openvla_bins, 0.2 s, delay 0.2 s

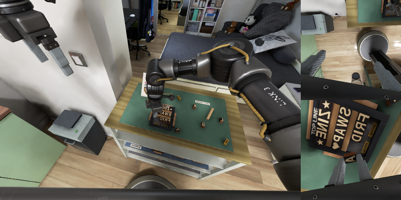R 21 74 673, 0 64 77, 27 74 -62, 25. L -266 -101 326, 0 64 77, 85 41 -33, 110. Camera 636, 0 -64 -77

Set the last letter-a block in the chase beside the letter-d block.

132 130 129 127 145 147 31 128 128 128 128 128 128 255
